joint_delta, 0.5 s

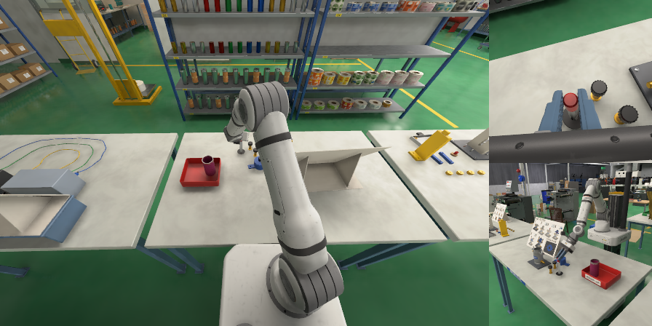R joints -21 44 98 -97 23 -59, 746 171 989, 71 -14 -69, -19 -98 0, 18. Torso joints 575. Base. Head 0 49. Camera 3 150 1604, 66 0 -75, 0 -100 0

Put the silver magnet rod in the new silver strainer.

R526411485743538264482 B500500500
